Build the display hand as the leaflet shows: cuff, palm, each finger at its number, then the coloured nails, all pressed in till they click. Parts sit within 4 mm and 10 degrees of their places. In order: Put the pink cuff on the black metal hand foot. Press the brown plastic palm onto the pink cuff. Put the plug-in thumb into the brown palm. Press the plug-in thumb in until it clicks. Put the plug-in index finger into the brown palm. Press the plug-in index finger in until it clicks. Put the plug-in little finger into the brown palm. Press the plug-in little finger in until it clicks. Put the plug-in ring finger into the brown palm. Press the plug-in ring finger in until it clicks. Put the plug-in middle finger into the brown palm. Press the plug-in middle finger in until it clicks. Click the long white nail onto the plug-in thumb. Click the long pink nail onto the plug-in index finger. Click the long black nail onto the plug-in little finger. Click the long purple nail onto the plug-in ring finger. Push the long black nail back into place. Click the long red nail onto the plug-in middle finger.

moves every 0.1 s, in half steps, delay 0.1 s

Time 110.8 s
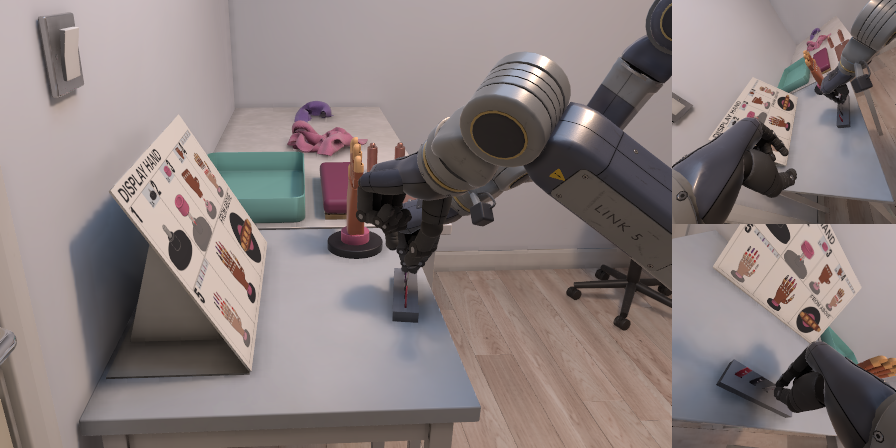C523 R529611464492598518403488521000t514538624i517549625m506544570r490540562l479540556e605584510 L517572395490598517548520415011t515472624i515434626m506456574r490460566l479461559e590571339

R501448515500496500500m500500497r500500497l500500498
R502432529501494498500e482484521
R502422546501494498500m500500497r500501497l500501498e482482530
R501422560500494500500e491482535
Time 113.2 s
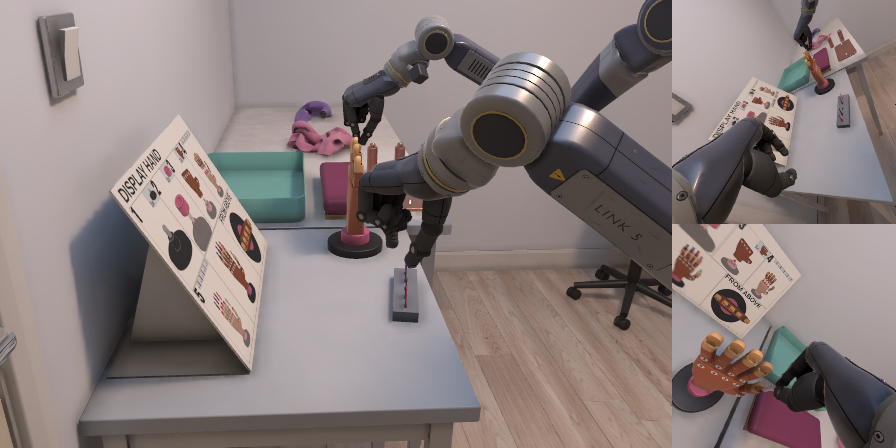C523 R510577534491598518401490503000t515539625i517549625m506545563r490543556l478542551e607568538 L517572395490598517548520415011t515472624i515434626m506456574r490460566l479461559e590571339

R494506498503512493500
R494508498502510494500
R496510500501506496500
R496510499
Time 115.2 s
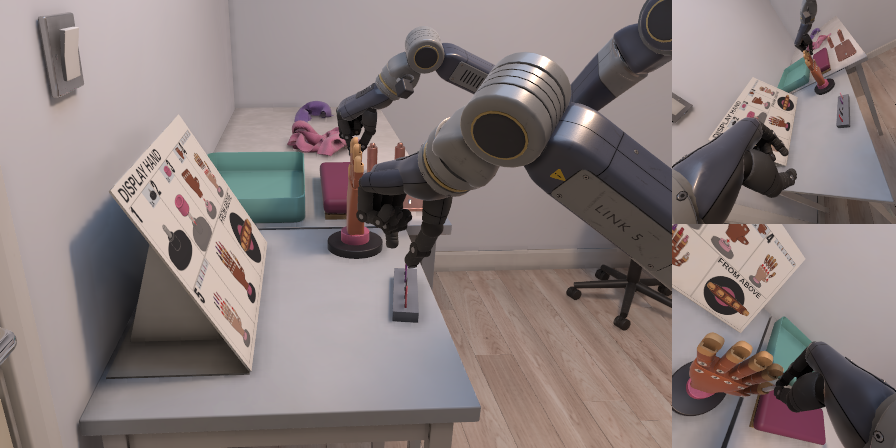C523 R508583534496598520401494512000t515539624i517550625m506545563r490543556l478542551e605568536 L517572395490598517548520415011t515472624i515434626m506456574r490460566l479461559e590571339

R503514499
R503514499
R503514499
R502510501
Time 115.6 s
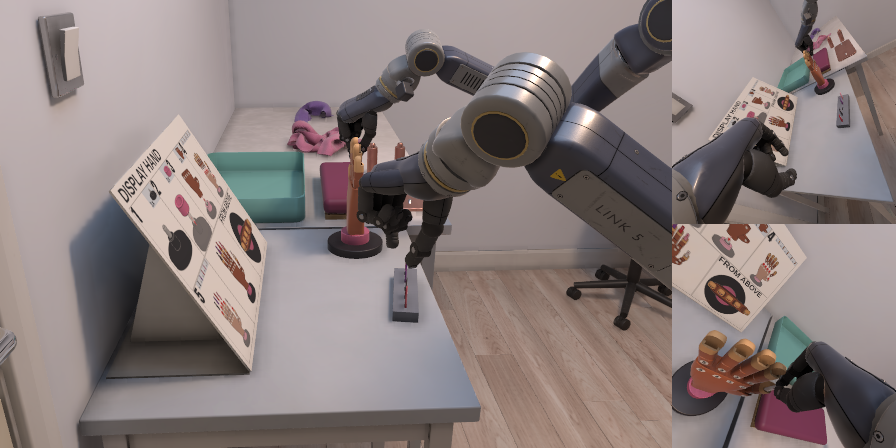C523 R508584534496598520401494512000t515539624i517550625m506545563r490543556l478542551e605569536 L517572395490598517548520415011t515472624i515434626m506456574r490460566l479461559e590571339

R504510501
R504510501
hold
R502506501
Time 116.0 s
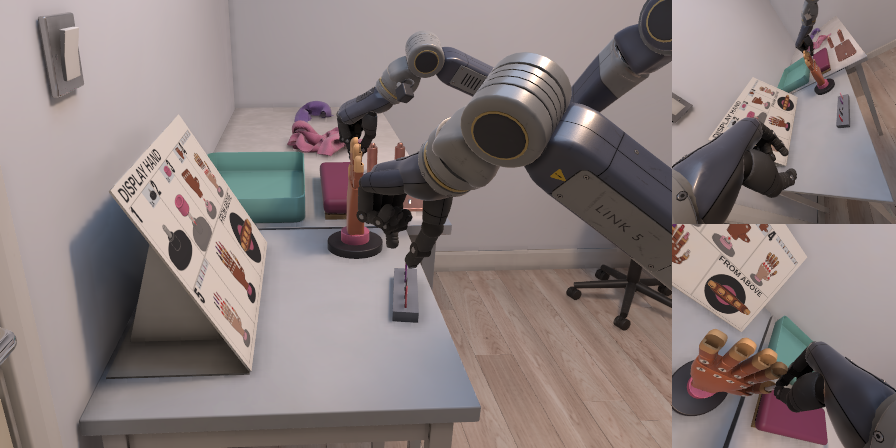C523 R508585534496598520401494512000t515539624i517550625m506545563r490543556l478542551e605569536 L517572395490598517548520415011t515472624i515434626m506456574r490460566l479461559e590571339

R502504501
R502502501
hold
hold
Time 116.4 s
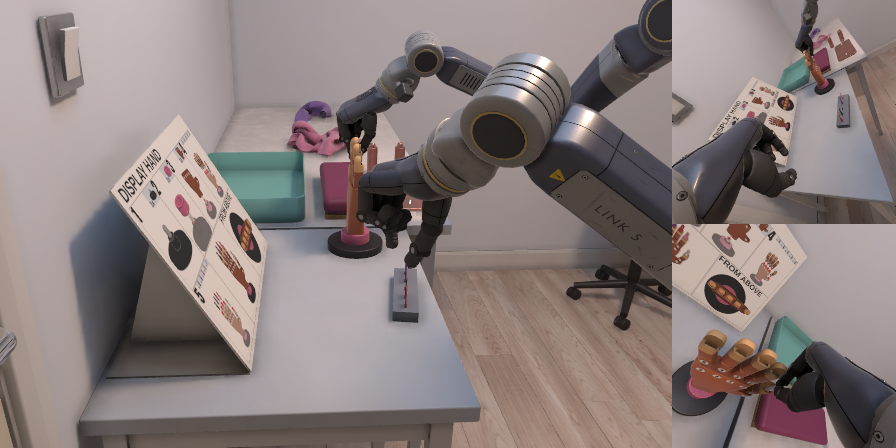C523 R508584534496598520401494512000t515539624i517550625m506545563r490543556l478542551e605569536 L517572395490598517548520415011t515472624i515434626m506456574r490460566l479461559e590571339

R502498501
hold
R502500501
hold
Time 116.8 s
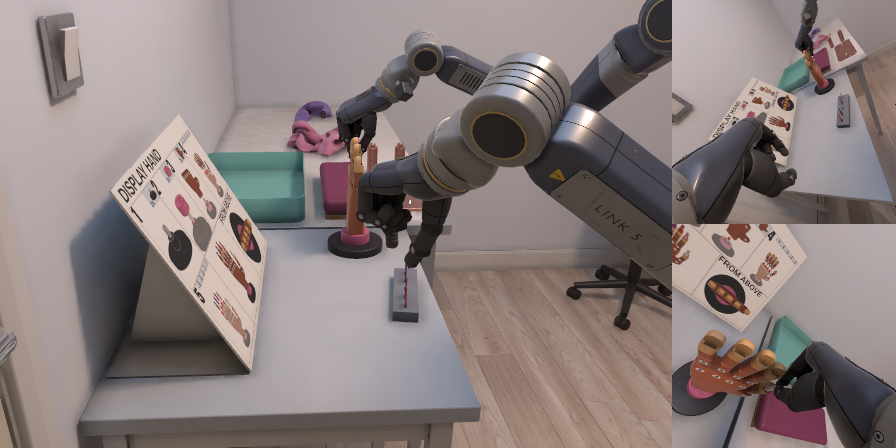C523 R508584534497598520401494512000t515539624i517550625m506545563r490543556l478542551e605569536 L517572395490598517548520415011t515472624i515434626m506456574r490460566l479461559e590571339

Rt504514495i501495497
Rt501506498i500498499
R504502501t500499500i500501500
Rt500498500i500502501
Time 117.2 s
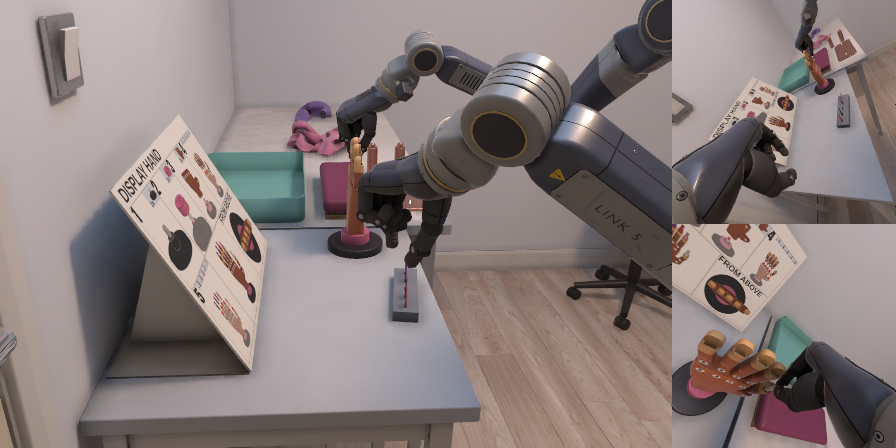C523 R508584534497598520401494512000t515538624i517550625m506545563r490543556l478542551e605569536 L517572395490598517548520415011t515472624i515434626m506456574r490460566l479461559e590571339

Rt500498500i499504501
R503502499t501497500i499505502
Rt501490499i498515500m500499504r500498504l500499503
Rt500491500m500498507
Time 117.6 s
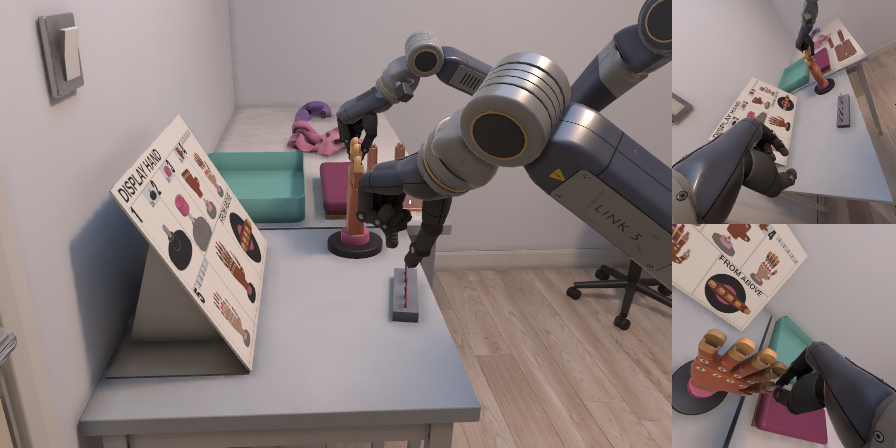C523 R508585534497598520401494512000t515535624i516553626m506545563r490543556l478542551e605569536 L517572395490598517548520415011t515472624i515434626m506456574r490460566l479461559e590571339

R502498501t500496500i499509499m500499508r500498507l501498506
Rt500502500i500502500
Rm500501504r500500504l500500503
Rm500500502r500500502l500500502
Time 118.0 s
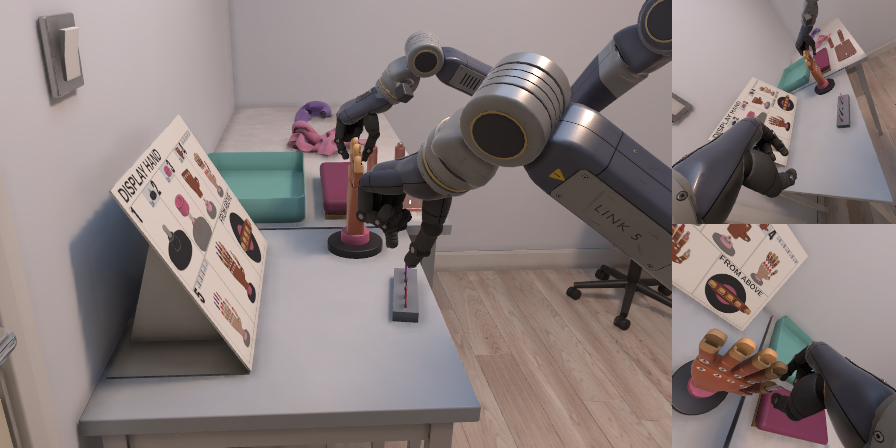C523 R508585534497598520401494512009t515530624i515564625m506543571r490541563l479539557e605569536 L517572395490598517548520415011t515472624i515434626m506456574r490460566l479461559e590571339

R502496501m500500502r500500502l500500502
Rm500500502r500500502
R503496499
R503492499
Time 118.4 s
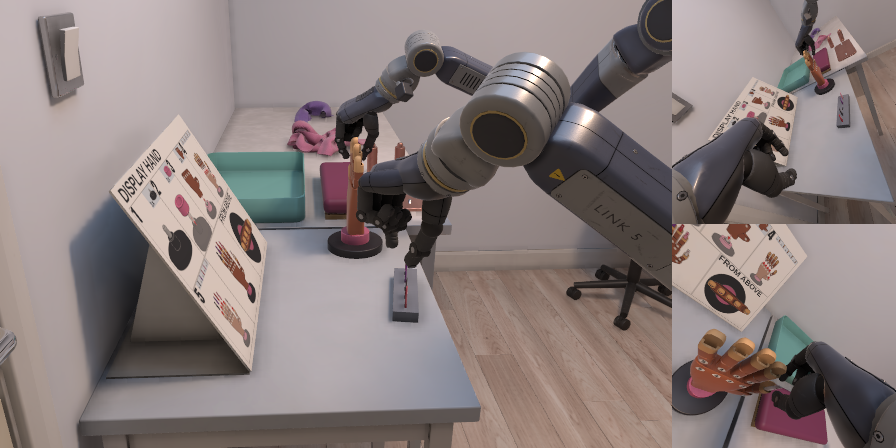C523 R508584534497598520401494512007t515531624i516563626m506543574r490541565l478539559e605569536 L517572395490598517548520415011t515472624i515434626m506456574r490460566l479461559e590571339

R504486501
R515474501
R530464499499502502500
R549464482
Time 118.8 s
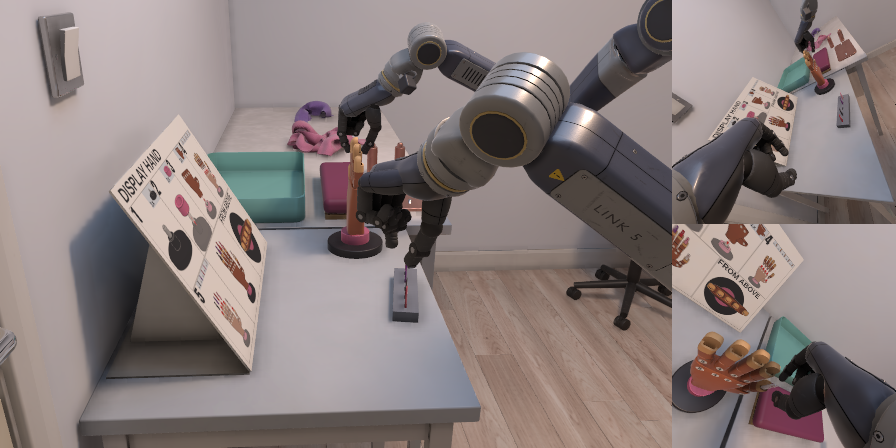C523 R511579534496598520401494513007t515531624i516563626m506543574r490541566l478539559e606568537 L517572395490598517548520415011t515472624i515434626m506456574r490460566l479461559e590571339

R562474461499504502500
R556492436499504504500
R544512416499504504500e512528474
R533530406499506502500e506528468
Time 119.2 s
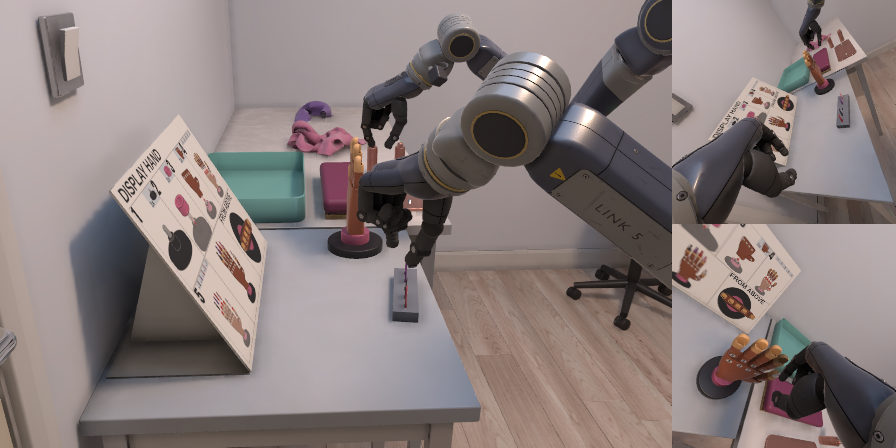C523 R522577521494598519402491516007t515531624i516563626m506543574r490541566l478539559e610574533 L517572395490598517548520415011t515472624i515434626m506456574r490460566l479461559e590571339

R524540402499506502500e502528460
R517548404
R515554408497502501500
R516560412
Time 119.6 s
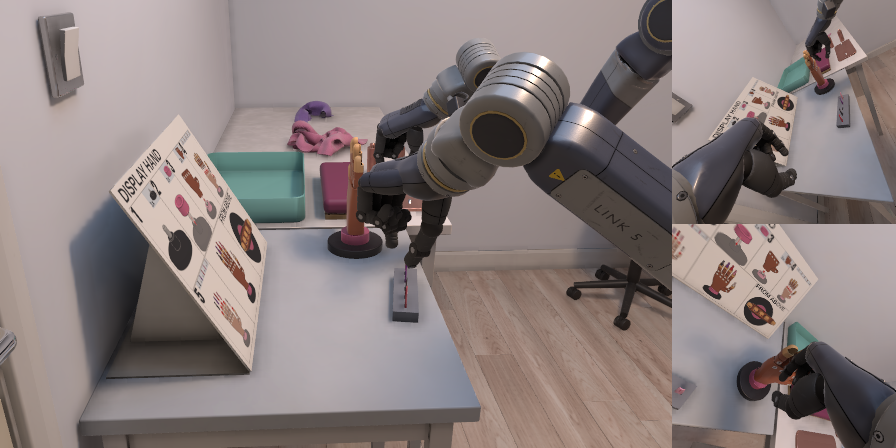C523 R526588499493598519402490519007t515531624i516563626m506543574r490541566l478539559e611580524 L517572395490598517548520415011t515472624i515434626m506456574r490460566l479461559e590571339

R516564416
R515568425
R516568434e517518472
R516554452
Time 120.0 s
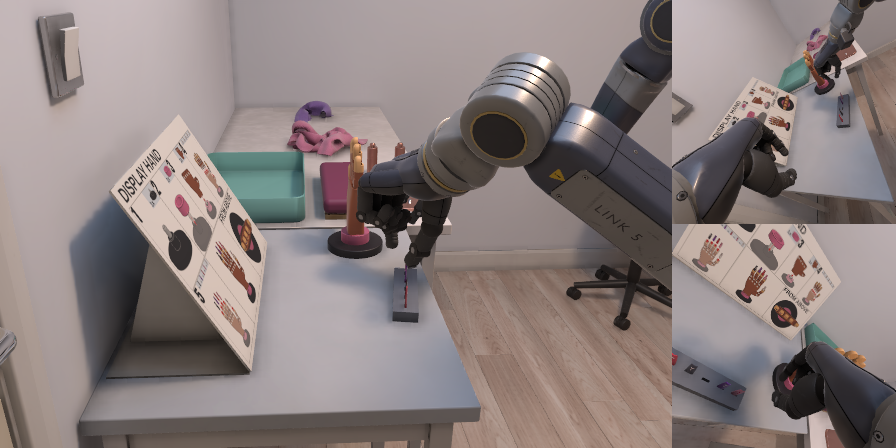C523 R529602482493598518402490519007t515531624i516563626m506543574r490541566l478539559e614585515 L517572395490598517548520415011t515472624i515434626m506456574r490460566l479461559e590571339

R510534472
R507518488
hold
hold
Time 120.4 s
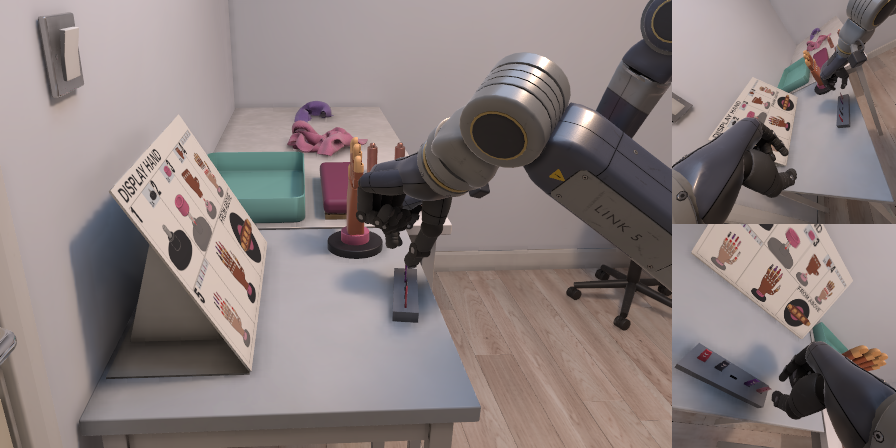C523 R530608478493598518402490519007t515531624i516563626m506543574r490541566l478539559e615586513 L517572395490598517548520415011t515472624i515434626m506456574r490460566l479461559e590571339

hold
R502508501
R502516501501500503500
R501520503
R502520501
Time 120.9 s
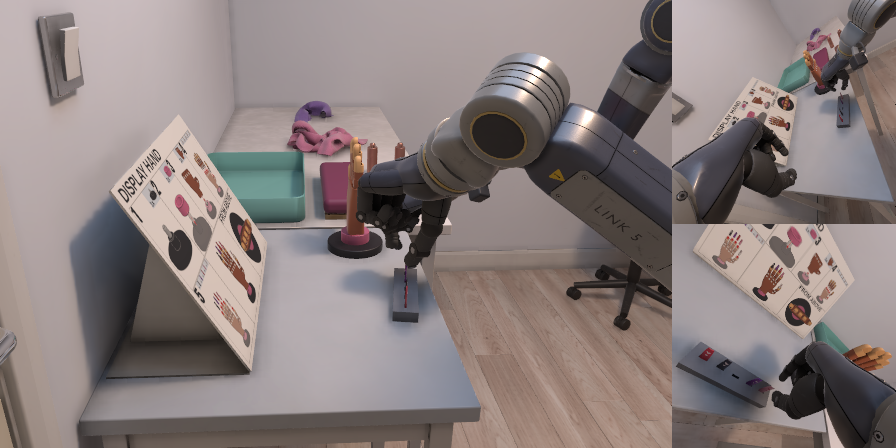C523 R530610478492598519403489519007t515531624i516563626m506543574r490541566l478539559e617587512 L517572395490598517548520415011t515472624i515434626m506456574r490460566l479461559e590571339

R502518501
R502514501
hold
hold
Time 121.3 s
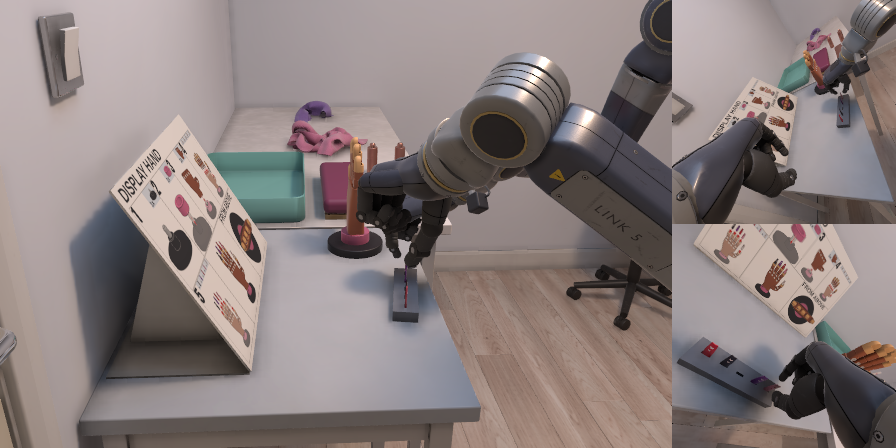C523 R530614478492598519402489519007t515531624i516563626m506543574r490541566l478539559e619588511 L517572395490598517548520415011t515472624i515434626m506456574r490460566l479461559e590571339

hold
Rt499504500i500495500
hold
Rt500504500i501494500
Rt500504500i501494500
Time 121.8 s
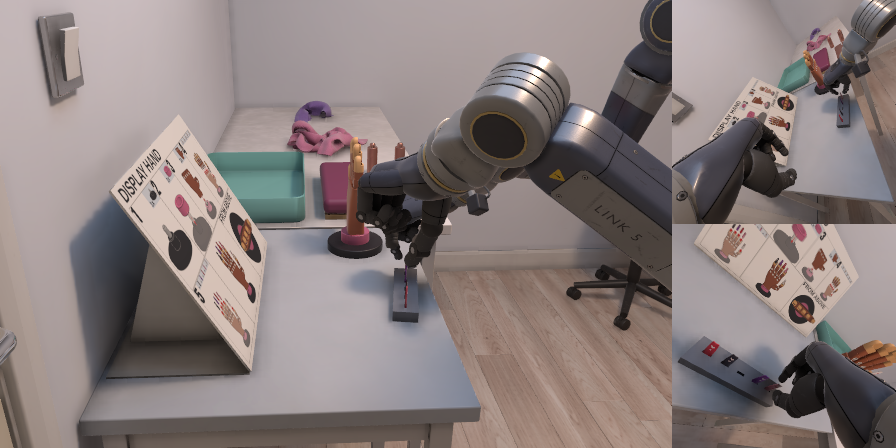C523 R530614478492598519402489519003t515534624i516560626m506543574r490541566l478539559e619588511 L517572395490598517548520415011t515472624i515434626m506456574r490460566l479461559e590571339

Ri500494500
Rt500503500i500494499
Rt500504500
Rt500504500
